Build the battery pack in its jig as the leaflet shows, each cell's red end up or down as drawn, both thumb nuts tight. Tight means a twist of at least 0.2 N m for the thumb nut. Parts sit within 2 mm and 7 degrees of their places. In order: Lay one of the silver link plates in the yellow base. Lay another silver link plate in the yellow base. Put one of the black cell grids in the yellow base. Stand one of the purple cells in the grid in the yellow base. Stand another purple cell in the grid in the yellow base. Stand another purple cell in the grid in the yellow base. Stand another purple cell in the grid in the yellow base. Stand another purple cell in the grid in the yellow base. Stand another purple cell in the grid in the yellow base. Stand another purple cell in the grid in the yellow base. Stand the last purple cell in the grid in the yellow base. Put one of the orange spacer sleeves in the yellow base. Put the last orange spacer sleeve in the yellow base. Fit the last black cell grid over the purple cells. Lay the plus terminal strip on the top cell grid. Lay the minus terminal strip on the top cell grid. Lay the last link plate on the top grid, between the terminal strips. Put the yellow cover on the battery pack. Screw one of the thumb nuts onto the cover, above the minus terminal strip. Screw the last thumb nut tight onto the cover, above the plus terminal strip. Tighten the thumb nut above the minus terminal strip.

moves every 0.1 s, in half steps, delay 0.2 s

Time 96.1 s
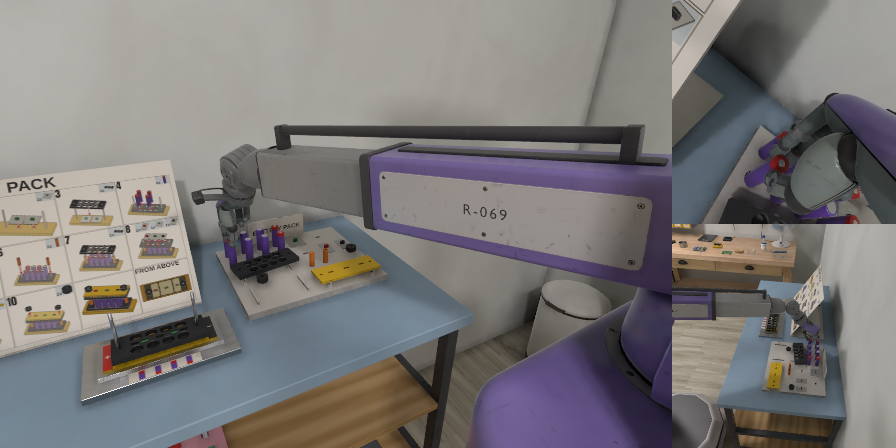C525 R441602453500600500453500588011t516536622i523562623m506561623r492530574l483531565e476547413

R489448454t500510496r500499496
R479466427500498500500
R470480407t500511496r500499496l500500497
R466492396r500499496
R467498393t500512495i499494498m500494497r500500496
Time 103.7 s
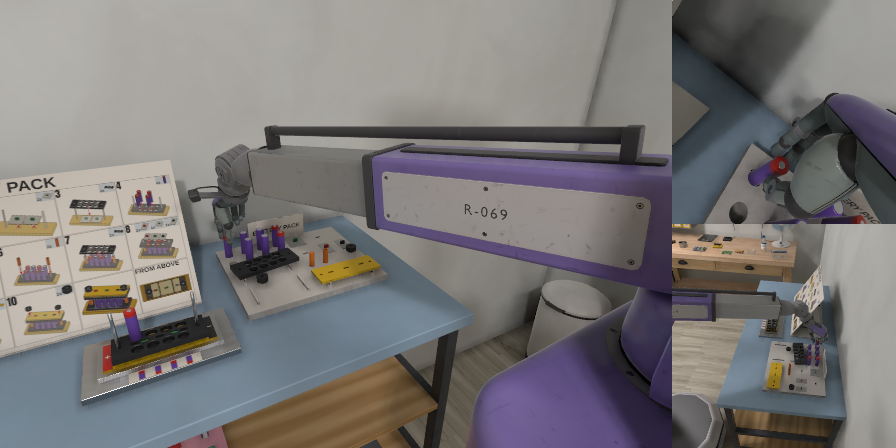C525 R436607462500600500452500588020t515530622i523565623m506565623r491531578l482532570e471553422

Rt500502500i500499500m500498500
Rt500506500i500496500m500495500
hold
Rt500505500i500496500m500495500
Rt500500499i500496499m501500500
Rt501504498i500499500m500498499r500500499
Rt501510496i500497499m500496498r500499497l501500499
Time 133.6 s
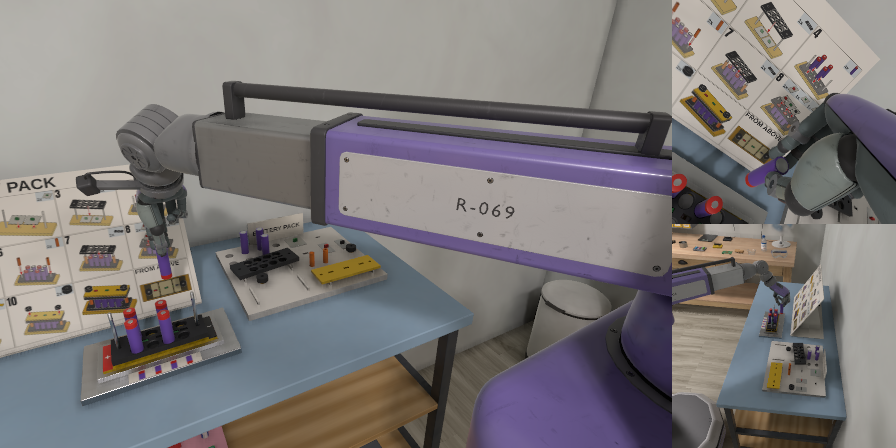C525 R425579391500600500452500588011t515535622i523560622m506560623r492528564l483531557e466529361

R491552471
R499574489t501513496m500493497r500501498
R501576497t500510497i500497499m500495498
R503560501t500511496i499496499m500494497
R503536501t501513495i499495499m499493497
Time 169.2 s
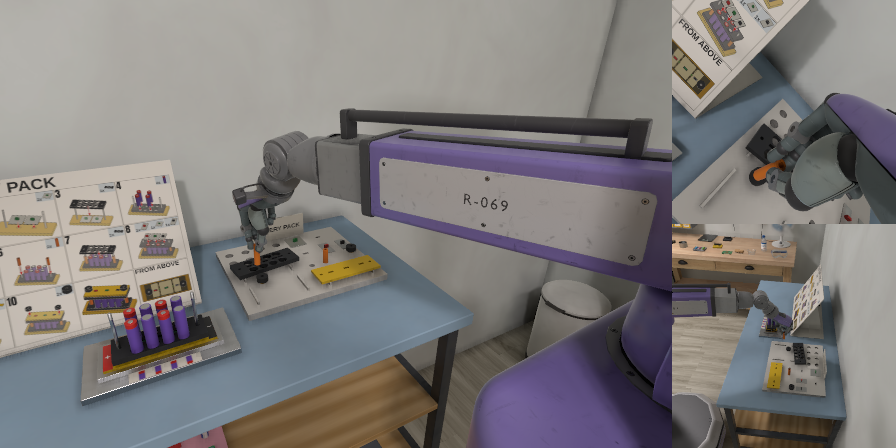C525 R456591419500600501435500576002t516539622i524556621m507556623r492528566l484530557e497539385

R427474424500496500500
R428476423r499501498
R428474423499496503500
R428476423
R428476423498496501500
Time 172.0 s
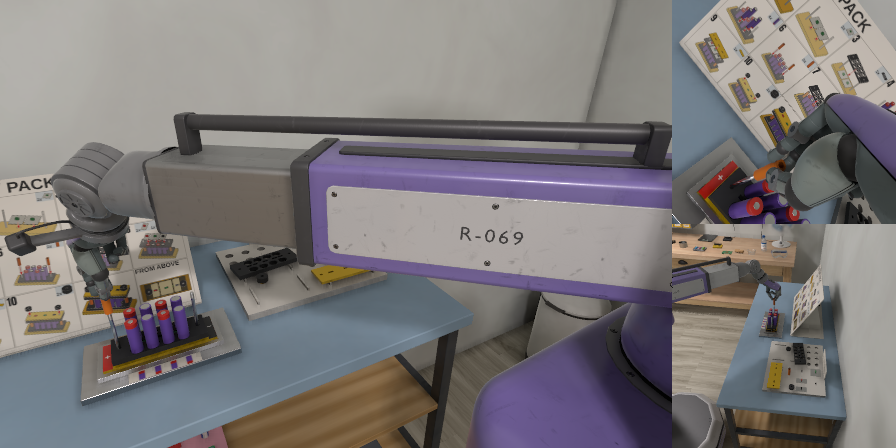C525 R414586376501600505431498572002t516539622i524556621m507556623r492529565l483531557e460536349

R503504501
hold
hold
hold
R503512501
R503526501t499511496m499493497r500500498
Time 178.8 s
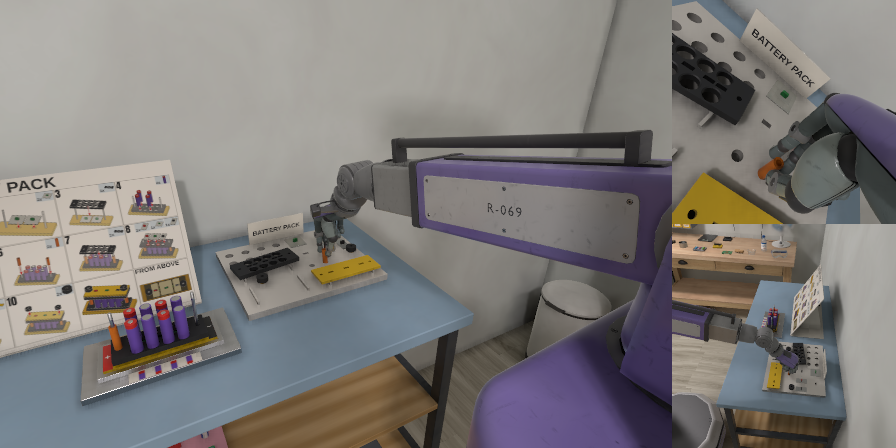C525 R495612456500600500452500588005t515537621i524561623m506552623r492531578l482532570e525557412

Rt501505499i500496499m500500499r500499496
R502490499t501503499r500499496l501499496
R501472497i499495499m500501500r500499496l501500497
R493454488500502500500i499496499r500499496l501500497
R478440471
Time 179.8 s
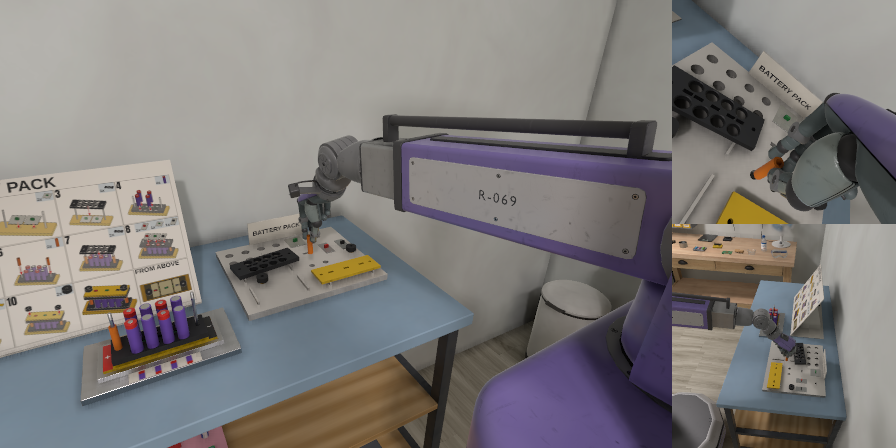C525 R484597442500600500456500590002t514539621i524559622m506553621r492529570l483531562e515544399

R432468416500506500500t503510496m500498499r500499496l501500497
R434468415498506501500t503510496i498493498m500498499r499500496
R434468415498506501500l500500498
R434470415498506501500t503510496i498492498m500498499r499500497
R432470416498506501500i499491498
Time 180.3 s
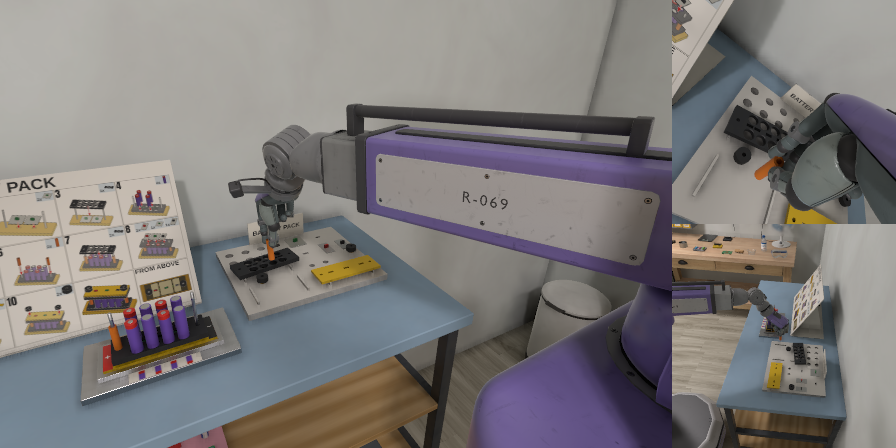C525 R466589421500600500461500592000t515541621i524560622m506551621r492529565l483531558e500537381

R432470416498506501500
R433472418500506500500
R436480421500506500500
R442492427498504501500
R456508444498504501500
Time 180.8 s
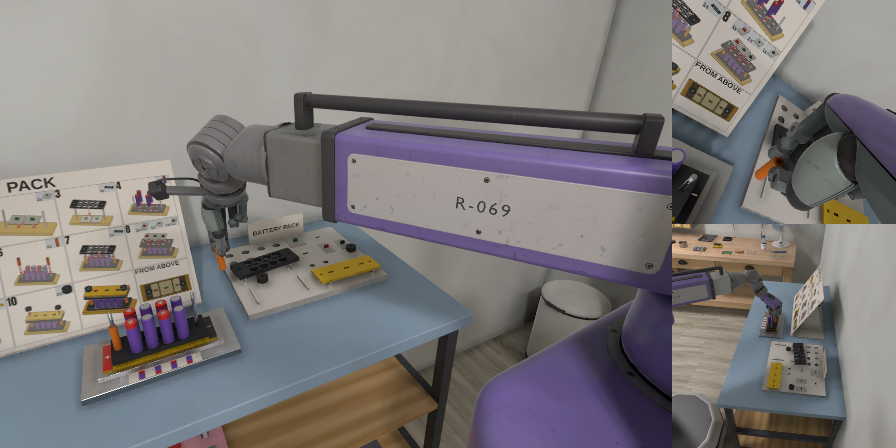C525 R448582399500600501467499594000t514541621i524559622m506550620r492528564l482531557e484532363

R476522468
R490522485
Rt503508497i498493498m499500500
Rt503504499i498494499m500502501l501500501
Rt503503499r500501501l501500503
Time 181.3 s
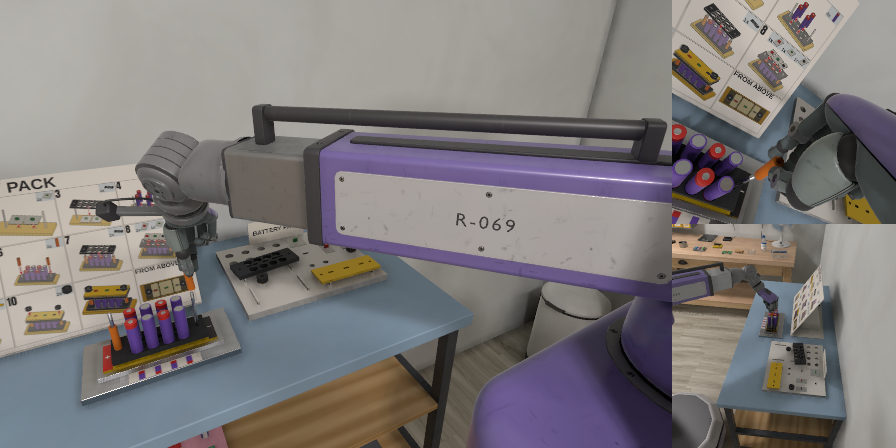C525 R441586391500600500468500595000t514541621i524559622m506550620r492528564l482531557e477535356

R503500501i499495499r500501502l501500504
Rr500501502l501500504
Rt503506498i499496499r500500502l501500503
R503500501
hold
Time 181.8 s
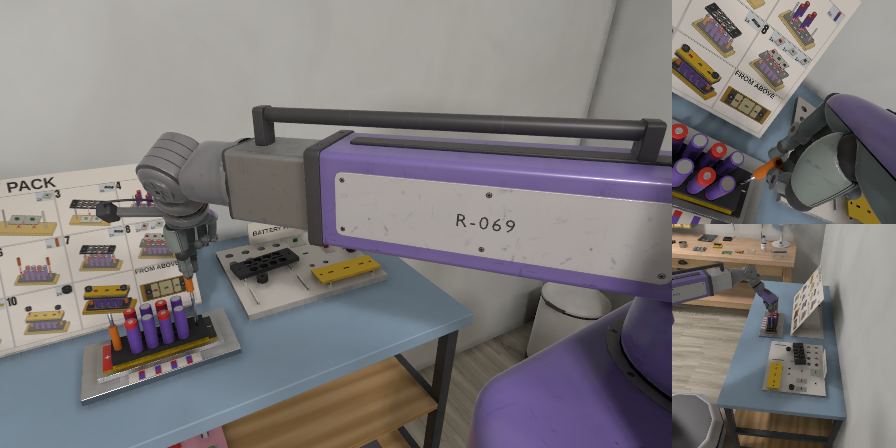C525 R441586391500600500468500595002t515539622i524559622m506552621r492529567l483530560e477535356

hold
hold
R503498501498500501500
R505500502497500504500
R505502502
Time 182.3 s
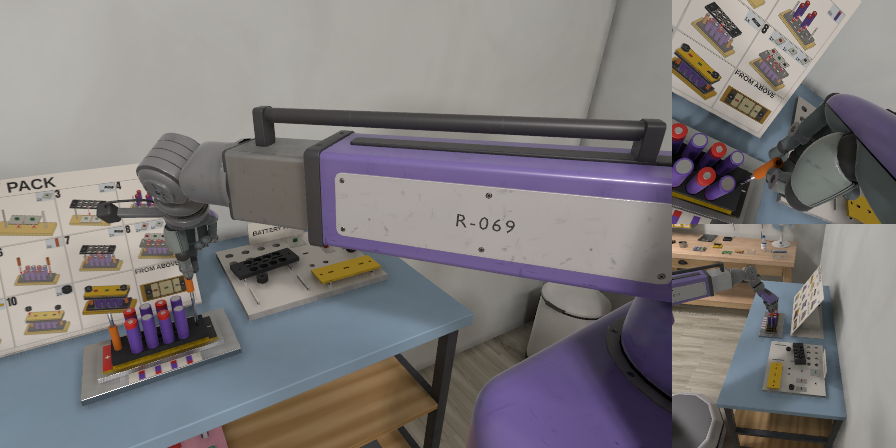C525 R441586391500600500468500595002t516539622i523559622m506552621r492529568l483530561e477535357

R504504503
R503504501
R503504501
hold
hold
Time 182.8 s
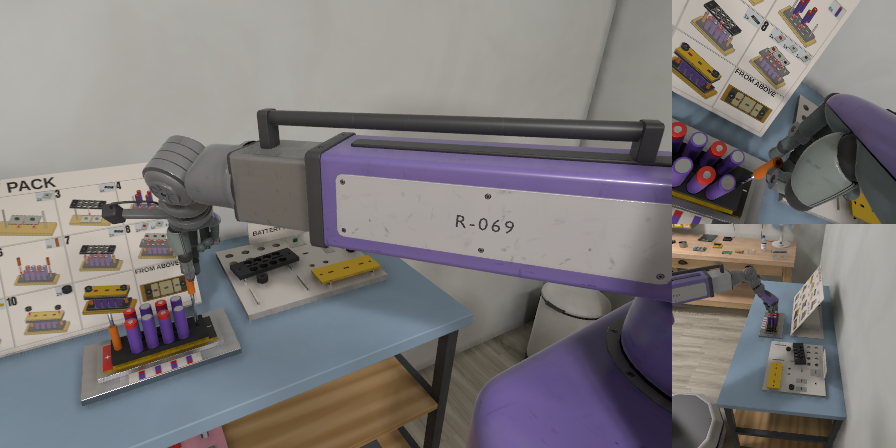C525 R442587391498600499468500595002t516539622i523559622m506552621r492529568l483530561e478536357

Rt501506498i500497499l501501502
R502498499
hold
hold
hold
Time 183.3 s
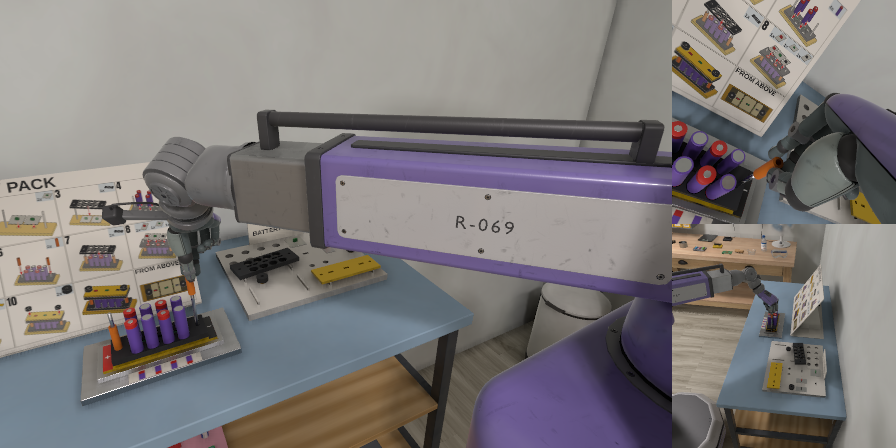C525 R442588391498600499468500595002t515539622i524559622m506552621r492529569l483531561e478536357

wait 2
R502510499
R502526499
R502538499501500502500
R504542498
R504542498
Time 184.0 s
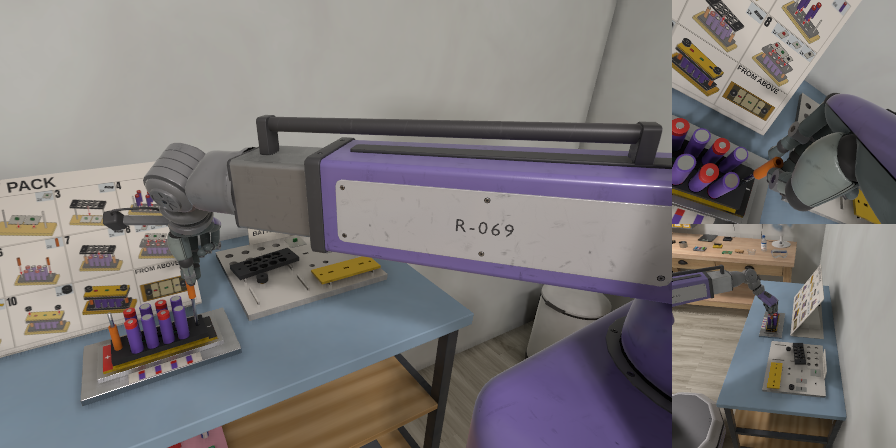C525 R442592391498600499468500595002t515539622i524559622m506552621r492529569l483531561e478540357

R502542499
R503538501501500502500
R504532500
R504518498
R502506499
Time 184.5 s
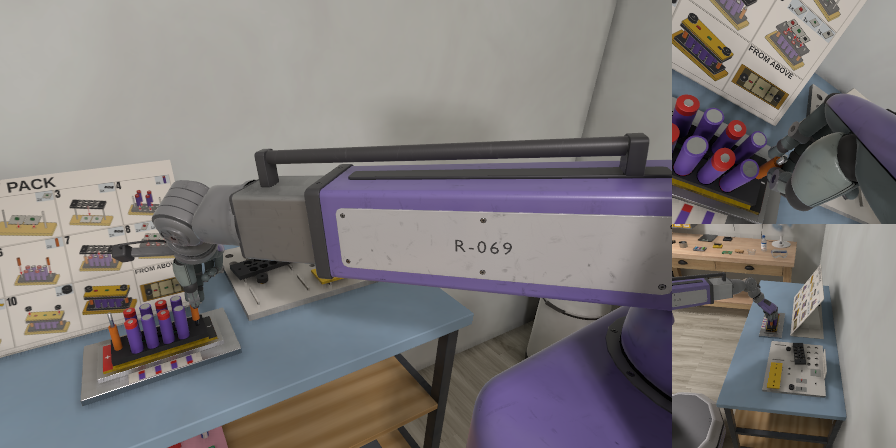C525 R442602391497600500468499595002t515539621i524560622m506552621r492529569l483531561e479549356

hold
hold
Rt501502499i499498499r500500499
R502498499500498500500t500501500i500501500r500500501l501500500
Rt500499500m500501500r499500500l500500499
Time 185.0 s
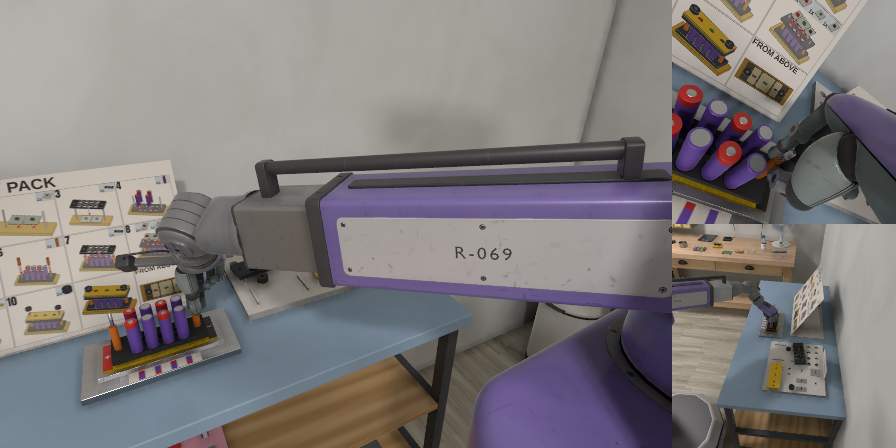C525 R442604391497600500468499595002t515539621i524560622m506552621r492529569l483531562e479550356

R503496501r500500499l499500500
R503486501t500498500i500501500m500502500r500500499l500500501
R503474501m500502500l500500501
R502458499t500495500i500504500m500506500r500500501
R502446499m500508501r500501503l500501502
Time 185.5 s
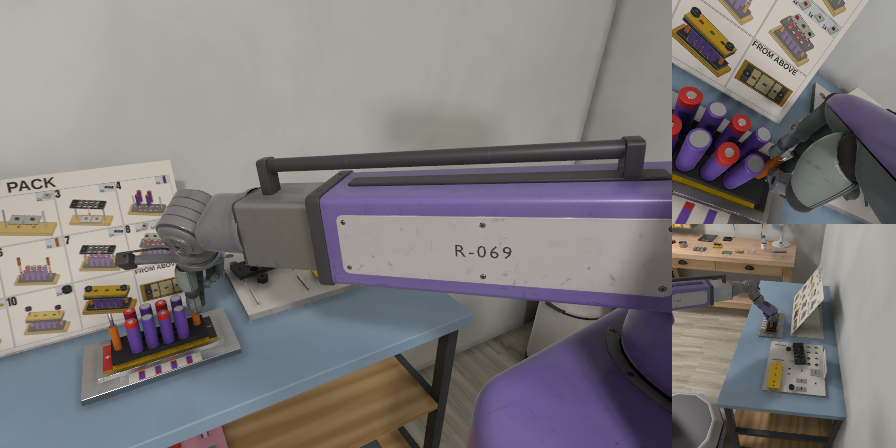C525 R442602391497600500467499595006t515538622i524562623m506554621r492529569l482531561e479548356

R503450501t500496500i500501500m500507501r499500505l500502504
R501462502i499499500r499500505l500501507
R501480502m500502500r499501505l500501507
Rt501499500m500501500r500501503
R502498499i500499500r500501502
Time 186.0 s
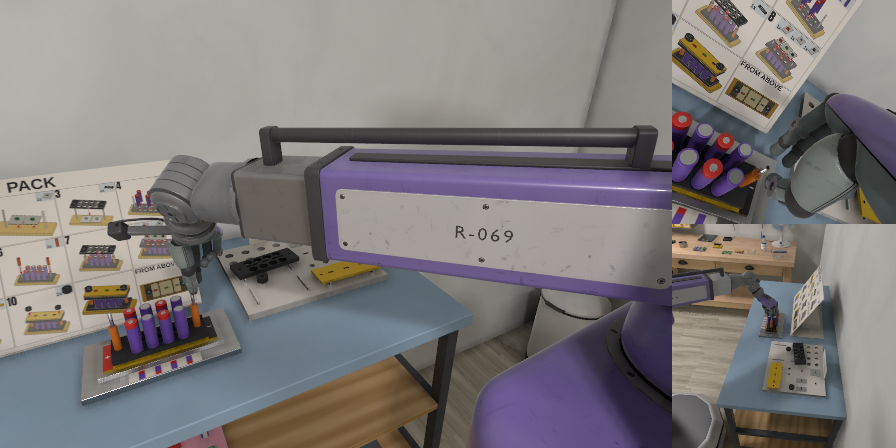C525 R442592391497600500467499595015t514533622i524564623m506562622r491530576l482532567e479540356

Rr500501501
R504498503t500497500i500502500m500503500
R508502519500496500500t500494500i500506500m500507500l500500501
R514506538500494500500t500491500i500509500m500510500
R522510565500490500500t500489500i500511500m500511500
R532514588500488500500t500488500i500511500m500511500
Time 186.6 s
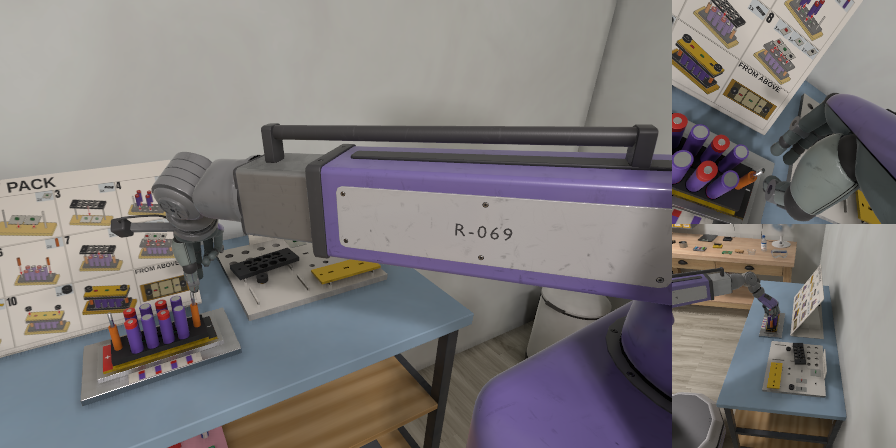C525 R443593396498600500465499594030t515526622i524570623m506571622r491532578l482532570e481540360

R535518602502486499500t500488500i500511500m500511500
R537520605502486499500t500488500i500511500m500511500
R536520608502484499500i500508500
R538518607502484499500i500505500
R537520610502484499500
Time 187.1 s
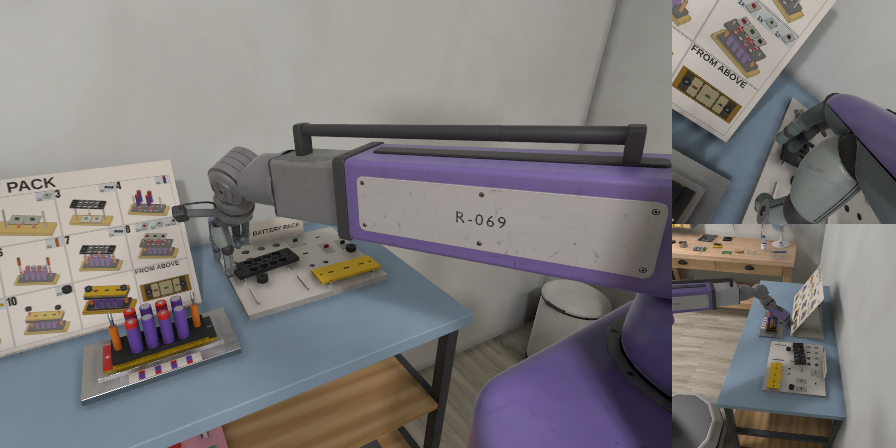C525 R451597419499600500454500589060t515510622i524585623m506585622r491532578l482532570e488545382

R537522605502486499500
R534532600500486500500
R530540584500488500500
R522542557502492499500
R514536529
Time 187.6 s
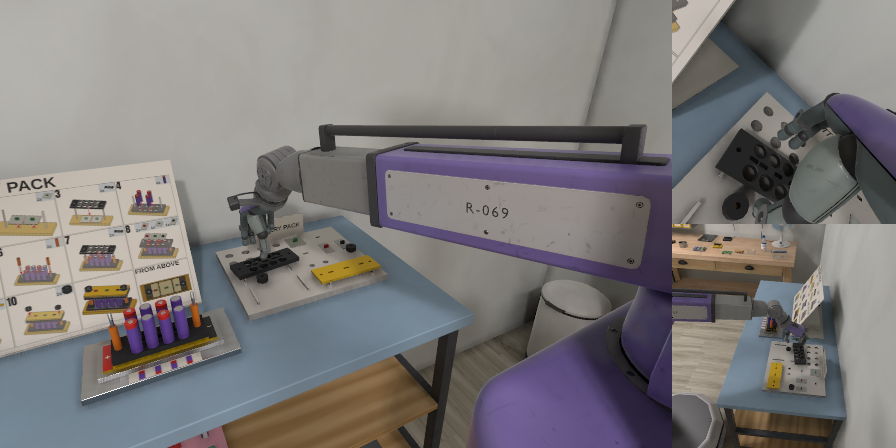C525 R459605446500600499442500582063t515509622i524587623m506587622r491532578l482532570e496551407

R507520508
hold
R502498499
hold
R502500499
R502504499
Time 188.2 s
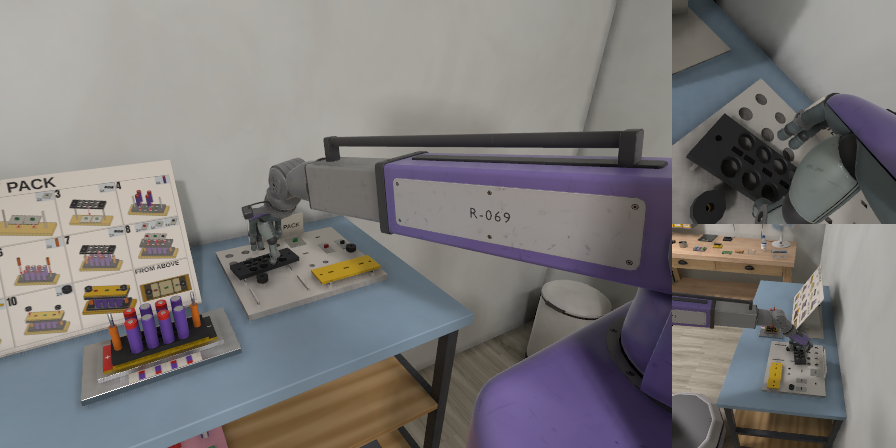C525 R461610450500600500441500581063t515509622i524587623m506587622r491532578l482532570e497556411

R502510499
R502518499
R502520499
R502518499
R502512499
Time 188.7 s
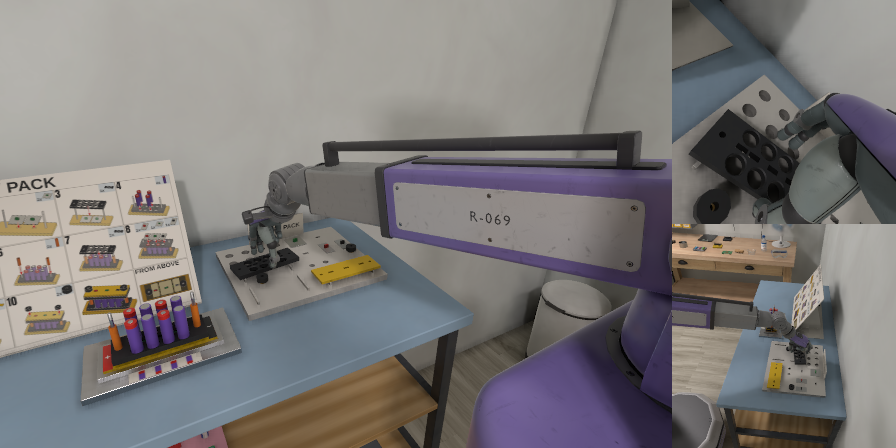C525 R460614449500600500441500581063t515509622i524587623m506587622r491532578l482532570e497559411

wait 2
R503498501
hold
Ri500497500m500498500
Rt500503500i500494500m500495500
Ri500494500
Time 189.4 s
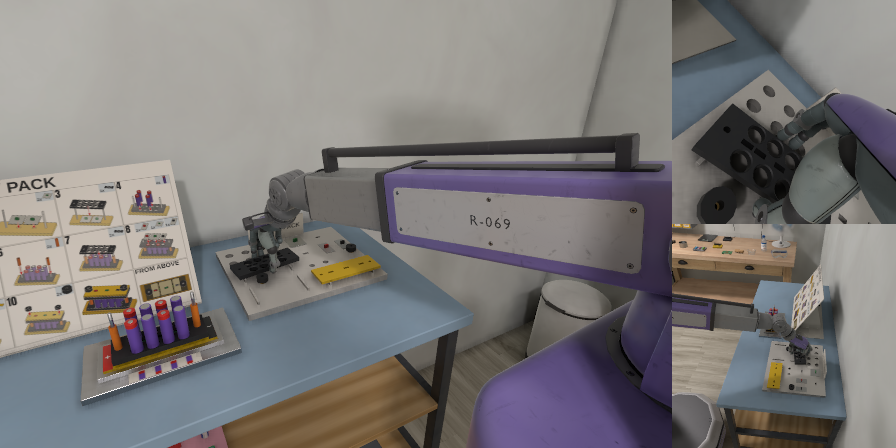C525 R460616450500600500441500581063t515509622i524587623m506586622r491532578l482532570e496560411

Rt500503500i500494500m500495500
Rt500503500i500494500m500495500
Rt500503500i500494500
Rt500499500i500500501m500499500
Rt500505500i500497500m500498500r500500499
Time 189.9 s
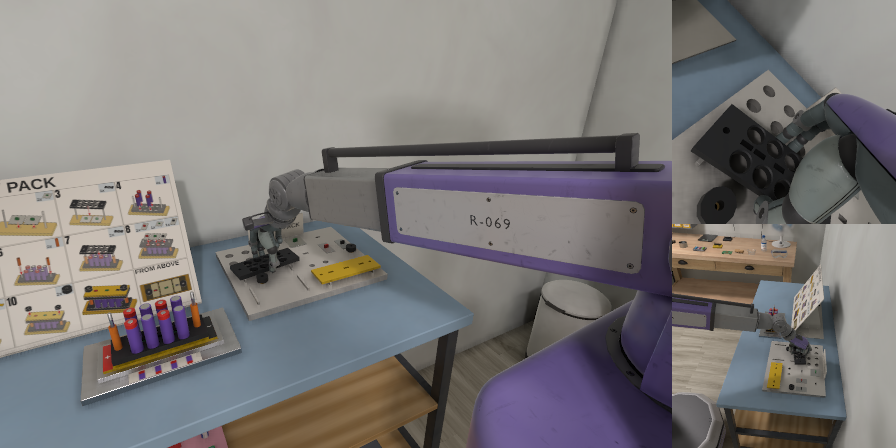C525 R460616450500600500441500581053t515511622i524579623m506580623r491532578l482532570e496560411

R502498499t500511499i499494500m500496500r500499496l501499497
Rt501516498i499491499m500493499l502499496
R502496499i499492499r500499496
R501482497m500493498r500499496l502500496
R497464490i499491499r500499496l501499496
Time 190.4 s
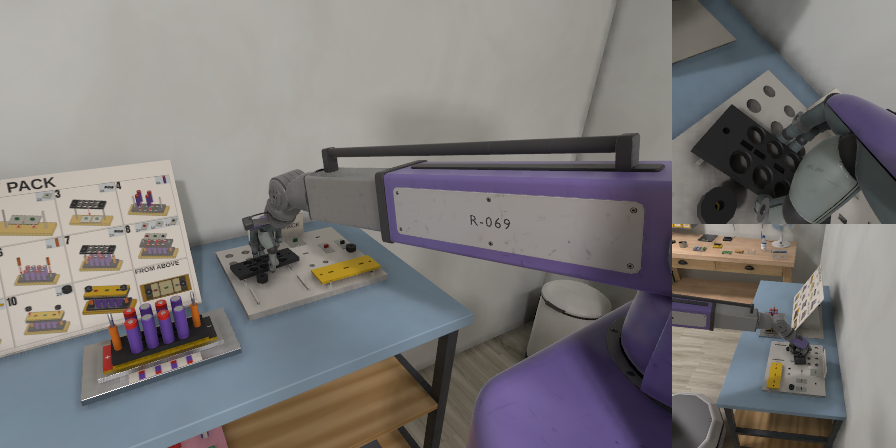C525 R460616449500600500441500581052t515513622i524579623m506579623r491531575l483531567e496560411

R486448466500502500500r500499496
R474442444r500499496l501499496
R463448424500504500500
R457454412500504500500r500499496l501500497
R454464407500506500500r500499496l500500498
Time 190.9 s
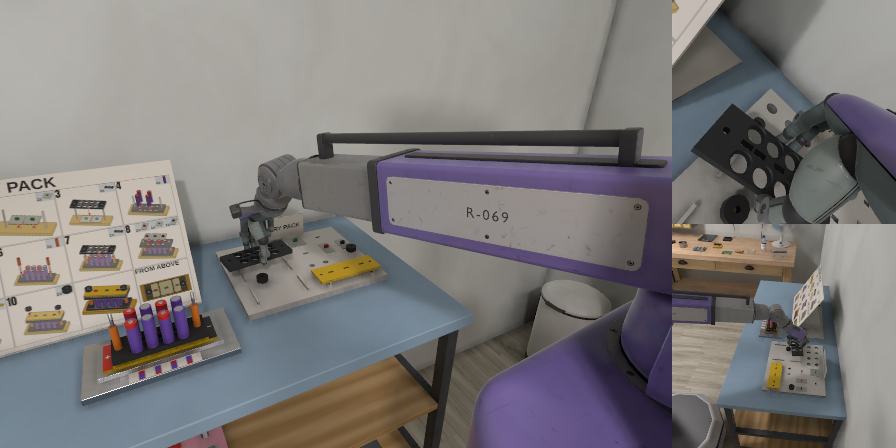C525 R455604439500600500443500582051t515513622i523579623m506579622r492529570l484530561e492551401

R456466406498506501500
R456468406498504501500r500500496l500501499
R454468407500504500500
R453468405500504500500
R456468406498506501500r500500497l501500500
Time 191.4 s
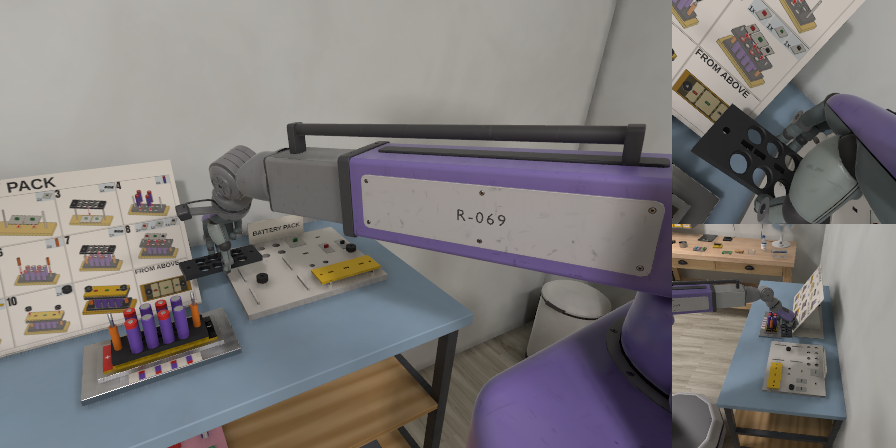C525 R441595412500600501447499585051t515513622i523579623m506579622r492529566l483531557e482543379

R456470406
R454472407500504500500
R458486414500504500500
R465500428498504501500
R479516452
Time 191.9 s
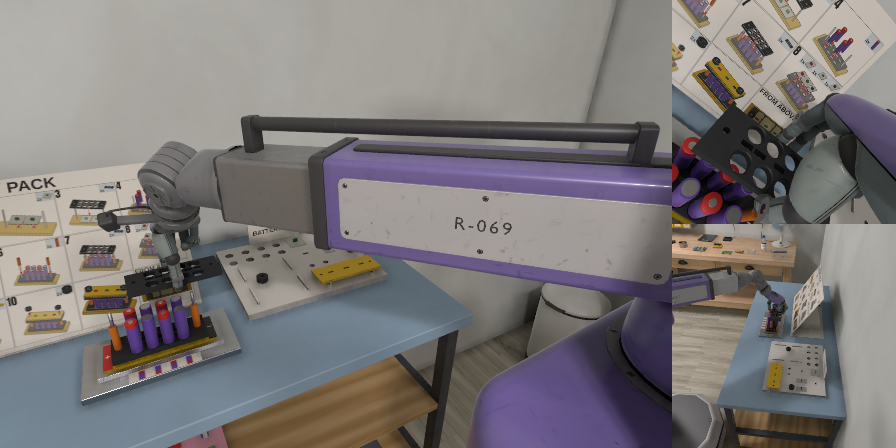C525 R430590391500600501451499587051t515513622i523579623m506579622r492528565l483531556e471538359

R488522474
R498516492
R501504497500500500500
hold
hold
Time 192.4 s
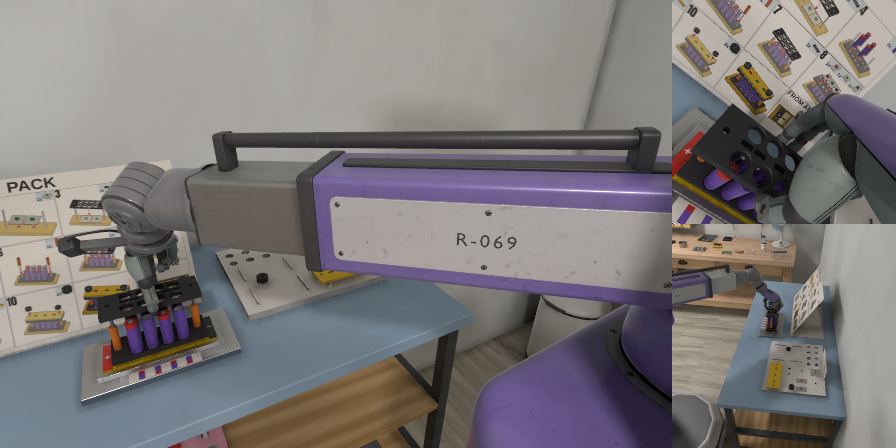C525 R427594384500600500452500587051t515513622i523579623m506579622r492528565l483531556e468541353

R501498502
R501502502499502498500
R501504502498502496500
R501504502498502496500
R502504504
R503504501
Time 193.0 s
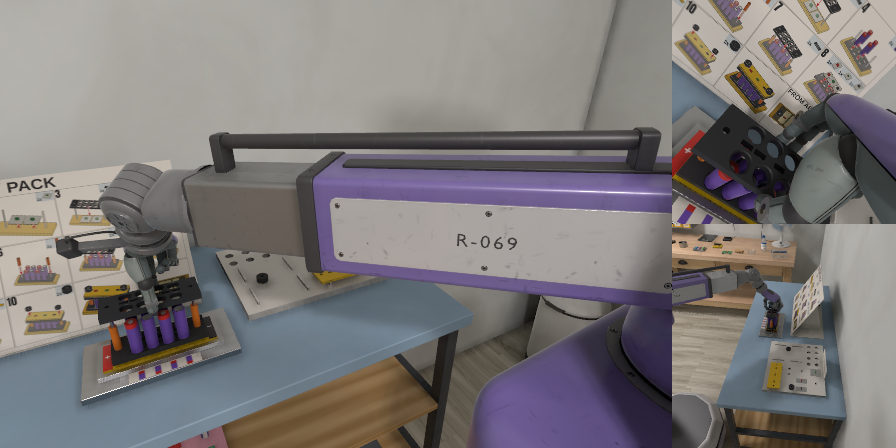C525 R427595384501600499452501588051t515513622i523579623m506579622r492528565l483531556e466542354

R503502501
hold
hold
hold
R502502499
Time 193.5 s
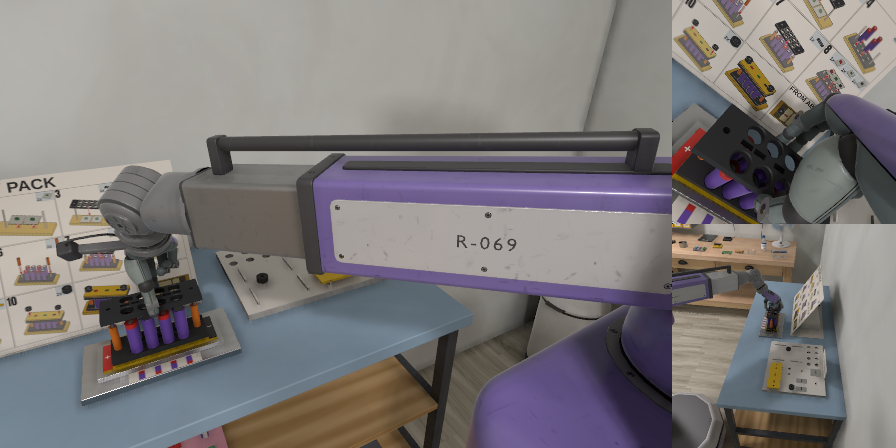C525 R427596384502600499453502588051t515513622i523579623m506579622r492528565l483531556e466543354

R502506499
R502508499
R503508501
R503508501
R503510501
R502508499
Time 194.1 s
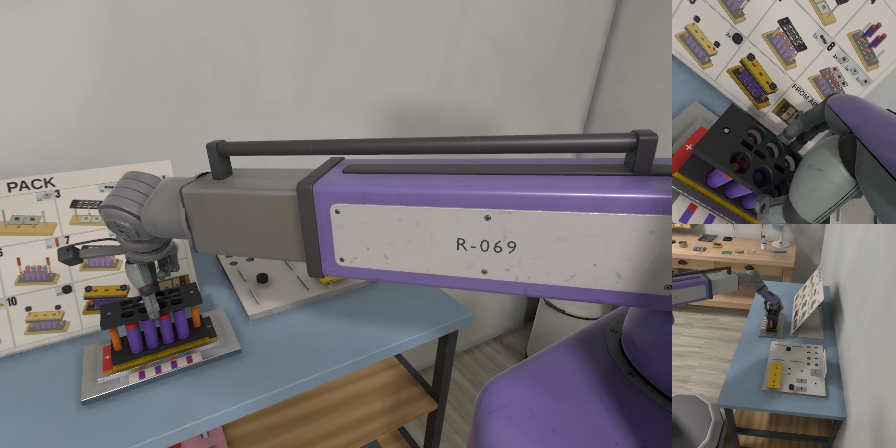C525 R427598384502600499453502588051t515513622i523579623m506579622r492528565l483531556e466545354

R502508499
R502508499
R503510501
R503508501
Rt500515497i500492499m499494499
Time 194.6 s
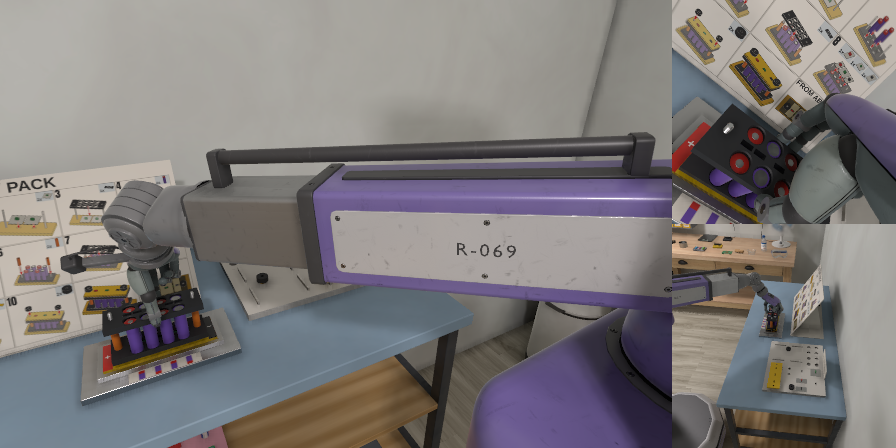C525 R427601384502600499453502588051t515513622i523579623m506579622r492528565l483531556e466547354

hold
hold
R502500499500498500500t500507499i500496500m500496500r500500499
Rt500499500i500499500m501500500r500500499l499500500
Ri499500500r499500500l499500500
R501498502t500499500i499500500m500500499r499500500l501500500
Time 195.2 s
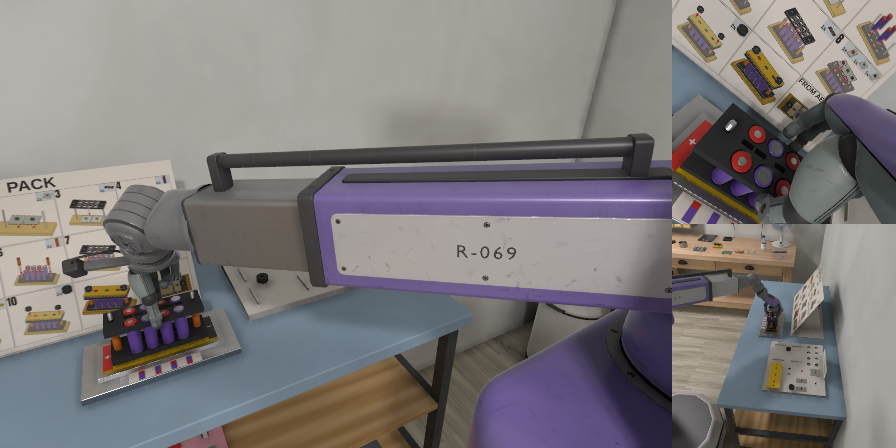C525 R427601384502600499452502588053t515512622i524580623m506580623r492528565l483531556e466547354

R501488502500498500500t500499500i500501500m500501500r501500500l501500500
R503476501t500499500i500501500r501500500
R503468501t500495500i500504500m500504500
R503468501
R502478499t500498500i500504500m500504500r499500503l500499505
Rr499502506l499500509
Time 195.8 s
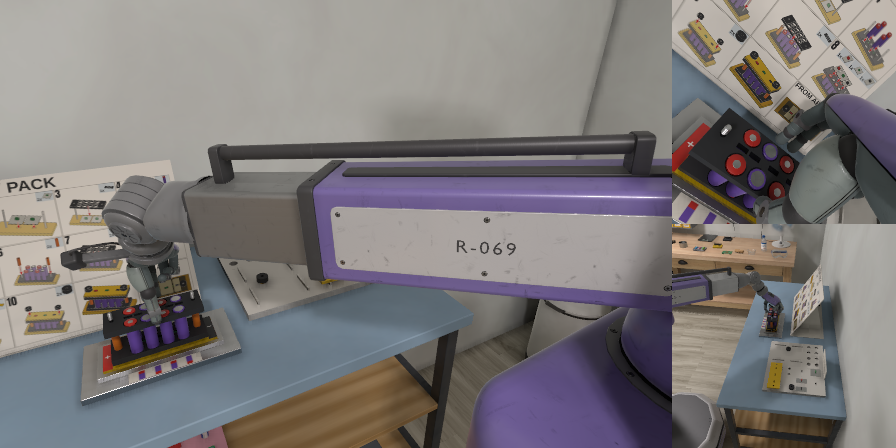C525 R427596384502600499451502587061t515507622i523584623m506584622r493528565l483531556e467543354

Rt500502499r499502508l499500507
Rr500501506l499502509
Rt500501500i500501500r500501503l500501502
Rt500498501i499503500m500496500r500501502l501500501
Rt500493501i497509499m499484495l501500500
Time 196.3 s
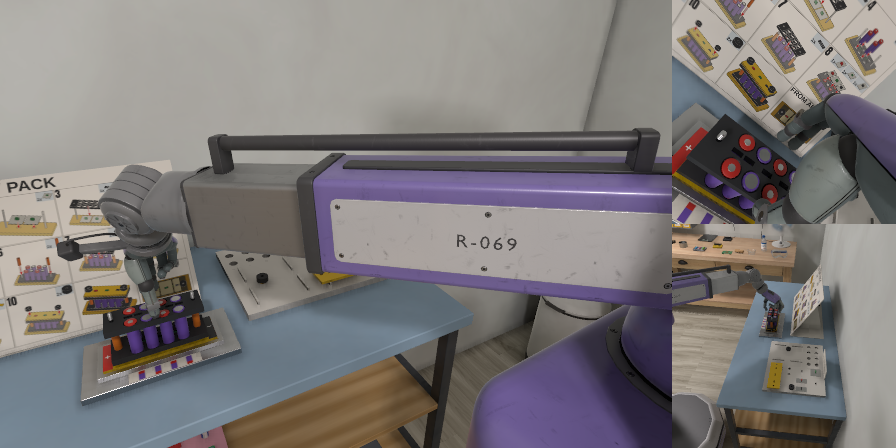C525 R427595384502600499451502587062t515509622i523585623m506586623r492530574l482531566e467542354

Rt500487500i494514497m499463482r499501502l500500502
Rt500484499i494514496m499461473r499500502
Ri497509497m499470474r500500502l500502504
Rr500500502l500501502
Ri498502499m501495493l500501502
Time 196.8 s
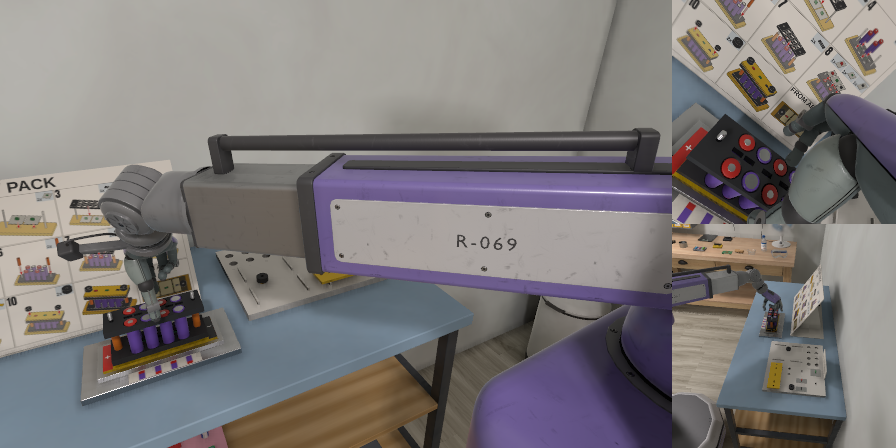C525 R427595384502600499451502587065t515494622i518600620m505548603r491531577l482531567e467542354

Rm501496493l500500502
R504496503t500503500i498499500
R506488506t500507500i499496501m500498496
R512480514t500510500i499493502
R528486535t500511500i500491503r500500499
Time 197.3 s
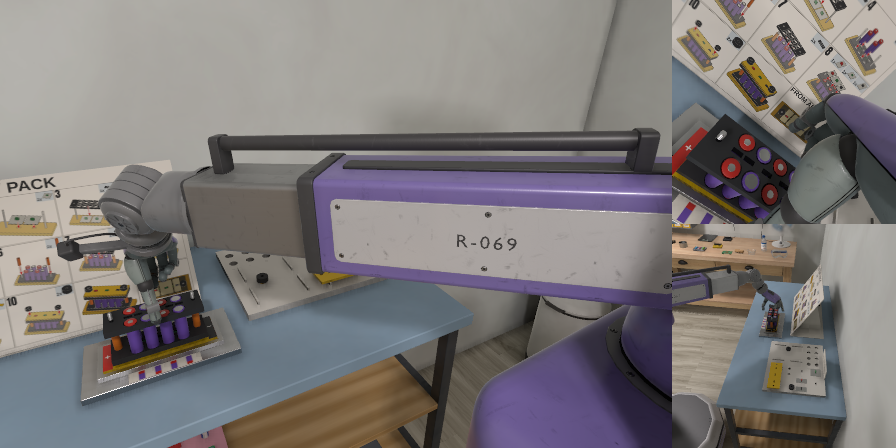C525 R427595384502600499451502587063t515492622i515603619m506536587r491531579l482532570e467542354

R544496556t500510497i500490502
R558508573t500511489i500489494
R565512583t500510487i500489489
R570516587501502502500t501509488i501490484
R569514585t500502501i500496497m500500499r500500498l500501500
